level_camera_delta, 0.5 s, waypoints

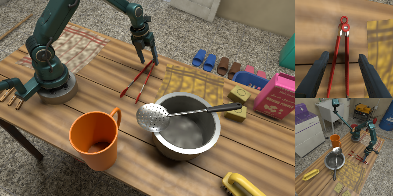R 48 592 638, 29 96 -2, 87 -28 -41, 55. Camera 639, 5 80 60, 100 -7 0

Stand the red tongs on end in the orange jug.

R502524501500500500489
